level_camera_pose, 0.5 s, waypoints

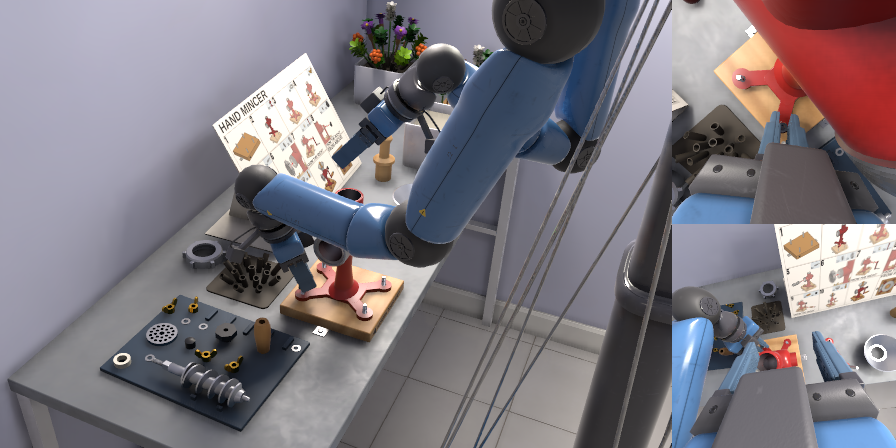R 38 606 1149, -58 77 27, 43 0 90, 78. L -43 841 1078, 35 93 9, 26 0 -97, 14. Base. Camera 901, 1 55 83, 100 -1 0
R509652537442577527543500590078 L489710520535593509526500403014 B500500500

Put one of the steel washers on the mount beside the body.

L489712520535593509526500403000
